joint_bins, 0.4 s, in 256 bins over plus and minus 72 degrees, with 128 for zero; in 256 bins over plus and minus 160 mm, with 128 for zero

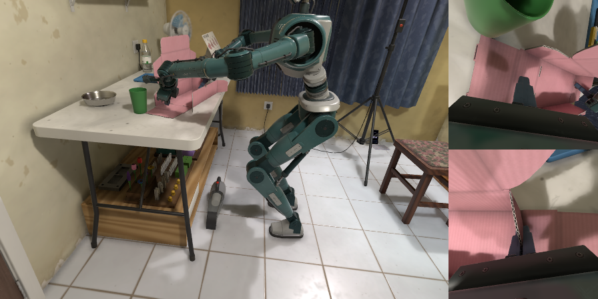R joints 80 42 -100 110 43 -69 82, 516 -151 759, 54 0 -84, -2 -100 -1, 2. L joints 75 48 -87 73 114 -53 5, 591 219 779, 25 -57 -78, -20 -82 54, 0. Torso joints 279. Base. Camera 202 1324 1153, 10 -88 -47, -99 -13 4

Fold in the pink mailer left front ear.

128 128 128 128 128 128 128 0 134 120 117 125 118 123 127 1 128 128 128 128
